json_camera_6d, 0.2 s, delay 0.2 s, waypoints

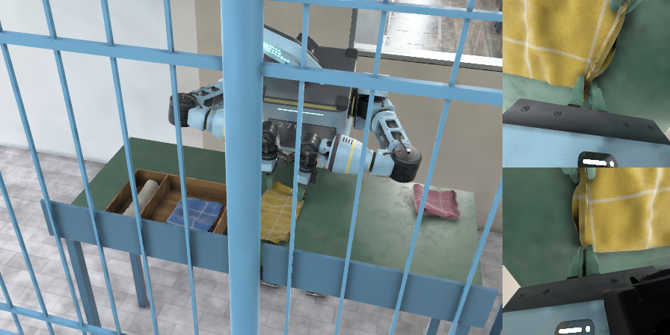R 70 60 1897, 8 83 55, -27 55 -79, 3. L 173 102 1865, -10 82 56, 33 -50 80, 10. Base. Camera 1170, 0 -82 -58
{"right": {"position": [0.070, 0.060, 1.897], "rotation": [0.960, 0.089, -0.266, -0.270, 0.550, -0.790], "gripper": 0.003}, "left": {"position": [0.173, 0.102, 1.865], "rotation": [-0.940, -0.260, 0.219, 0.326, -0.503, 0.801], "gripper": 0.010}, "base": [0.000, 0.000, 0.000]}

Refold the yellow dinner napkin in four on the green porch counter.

{"right": {"position": [0.070, 0.060, 1.897], "rotation": [0.960, 0.087, -0.267, -0.270, 0.550, -0.790], "gripper": 0.000}, "left": {"position": [0.173, 0.105, 1.867], "rotation": [-0.940, -0.257, 0.223, 0.328, -0.512, 0.794], "gripper": 0.005}, "base": [0.000, 0.000, 0.000]}
